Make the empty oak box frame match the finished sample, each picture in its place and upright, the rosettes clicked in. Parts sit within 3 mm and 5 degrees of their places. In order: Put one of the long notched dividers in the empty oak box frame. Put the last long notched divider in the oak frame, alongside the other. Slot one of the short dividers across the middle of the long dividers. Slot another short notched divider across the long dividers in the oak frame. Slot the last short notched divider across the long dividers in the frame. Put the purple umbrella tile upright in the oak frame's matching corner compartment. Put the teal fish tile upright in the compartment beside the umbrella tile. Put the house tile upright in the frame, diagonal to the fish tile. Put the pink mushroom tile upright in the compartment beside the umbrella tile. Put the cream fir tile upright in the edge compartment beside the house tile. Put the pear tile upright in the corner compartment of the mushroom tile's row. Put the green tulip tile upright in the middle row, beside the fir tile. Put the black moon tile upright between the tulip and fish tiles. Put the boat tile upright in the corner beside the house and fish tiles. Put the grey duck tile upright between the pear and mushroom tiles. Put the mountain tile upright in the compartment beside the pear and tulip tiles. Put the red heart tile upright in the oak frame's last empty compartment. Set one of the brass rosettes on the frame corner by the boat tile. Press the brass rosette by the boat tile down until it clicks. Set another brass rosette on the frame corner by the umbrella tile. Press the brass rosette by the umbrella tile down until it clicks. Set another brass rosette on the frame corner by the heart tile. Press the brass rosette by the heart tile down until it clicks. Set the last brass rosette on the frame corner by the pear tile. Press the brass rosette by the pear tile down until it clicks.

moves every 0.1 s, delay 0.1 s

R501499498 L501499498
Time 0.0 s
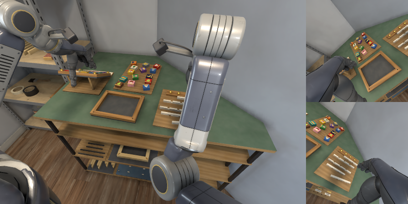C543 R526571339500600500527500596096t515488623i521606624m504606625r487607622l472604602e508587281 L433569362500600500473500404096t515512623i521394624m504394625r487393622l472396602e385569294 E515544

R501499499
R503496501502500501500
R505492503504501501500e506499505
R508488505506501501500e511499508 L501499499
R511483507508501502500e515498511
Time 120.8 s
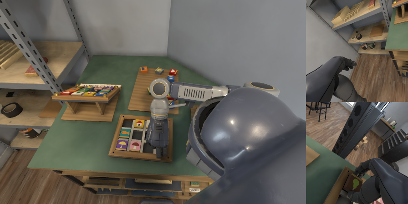C548 R504633308502600498490498401037t516519624i524571626m506571625r490542556l478542551e576581323 L374594235500600500567500426096t515512623i521394624m504394625r487393622l472396602e400594157 E457549

hold
R500501499
hold
hold
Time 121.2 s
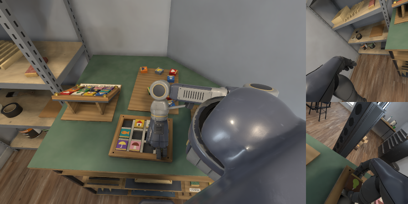C548 R504635308502600498490499401037t516519624i524571626m506571625r490543556l478542551e576581323 L374594235500600500567500426096t515512623i521394624m504394625r487393622l472396602e400594157 E457549

R501499500t500509499i499495499m500496499
R501498500t500503500i500498500m500499500
Rt500499500i500501500m500501500
R501498499t500498500i500502500m500502500
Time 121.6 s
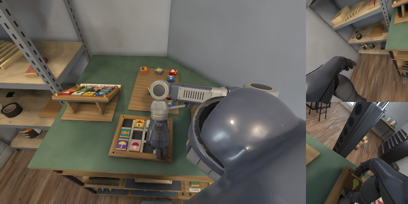C548 R504634308502600498490499401039t516518625i524571626m506571625r490543556l478542551e576581323 L374594235500600500567500426096t515512623i521394624m504394625r487393622l472396602e400594157 E457549

R501497499t500497500i500504500m500503500
R500494499t500496500i500504500m500504500
R500488499t500494500i500510500m500509500r500499502l500499504
R500481503500502500500t499496500i500508500r500498506l500499503e501489504
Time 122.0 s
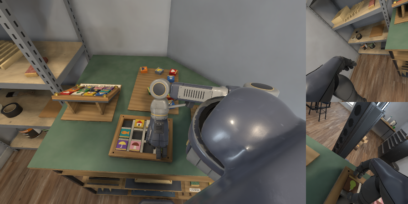C548 R504632308502600498490499401047t516514625i524576626m506575626r490543556l478542551e576581323 L374594235500600500567500426096t515512623i521394624m504394625r487393622l472396602e400594157 E457549

R499478517500507500500r500499504l501498506
R497479533500513500500l501500503
R495487547500519500500t499500500r500500502l500500503
R494495556501523500500l500500502e499495503
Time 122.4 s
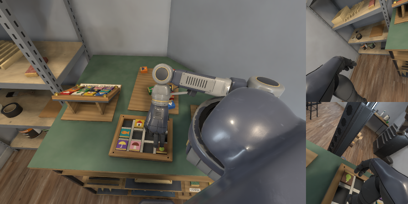C548 R503623318502600498475499403057t515511625i524583626m506582625r490541561l479540556e577576325 L374594235500600500567500426096t515512623i521394624m504394625r487393622l472396602e400594157 E457549

R494499560501524500500i500499500r500500502e496495506
R493500561501524500500r500500502e492496509
R493501561501525500500r500500502l500500501e490497510
R493500560502525500500r500500502e488497511
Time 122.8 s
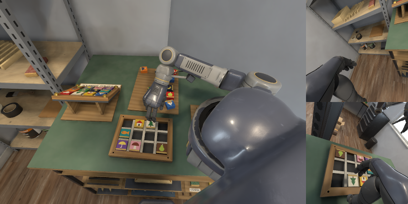C548 R500623345501600498442499419056t515511625i524582626m506582625r490541564l478540558e575575327 L374594235500600500567500426096t515512623i521394624m504394625r487393622l472396602e400594157 E457549

R493500560502525500500e486497512
R493500560502524500500r500499501l501499501e483496514
R493500560502524500500r500499501e480497515
R493502559502524500500e478495516
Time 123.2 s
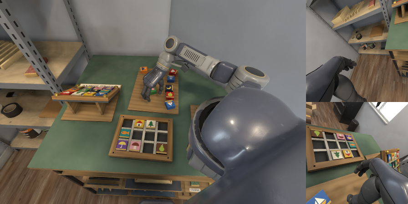C548 R497623372500600498416499446056t515511625i524582626m506582625r490541565l479539559e568573333 L374594235500600500567500426096t515512623i521394624m504394625r487393622l472396602e401594157 E457549

R494509552502521500500
R496516542502517500500
R498519524501510500500
R499519508501504500500
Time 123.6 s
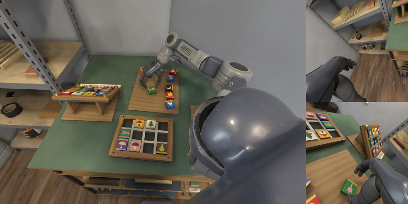C548 R494627393500600499404499472056t515511625i524582626m506582625r490540566l479539560e559573338 L374594235500600500567500426096t515512623i521394624m504394625r487393622l472396602e401594157 E457549

R500512500
hold
hold
hold
